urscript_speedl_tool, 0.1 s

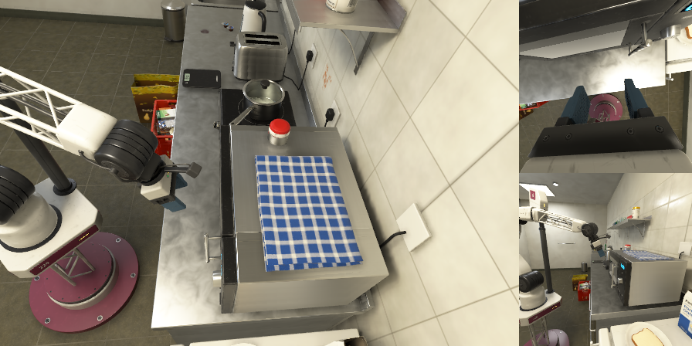R -133 640 406, 42 90 4, 10 0 -100, 56. Camera 936, 9 79 61, 99 -11 0

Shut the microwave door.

speedl(in_tool([-0.037, 0.001, -0.045, -0.06, -0.03, -0.03]), a=5)
rq_move(0)
